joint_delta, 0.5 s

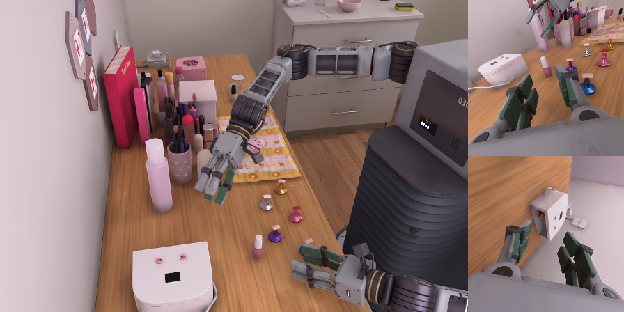R joints 82 40 -81 91 -109 37 -75, 758 -40 853, 63 56 -53, 40 35 85, 60. L joints 7 30 -2 112 85 -56 133, 610 179 777, 56 -80 -23, -82 -57 0, 44. Torso joints 115. Camera 971 670 1520, -28 -75 -60, -94 35 1

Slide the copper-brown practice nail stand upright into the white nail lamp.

R502504502505505504498500
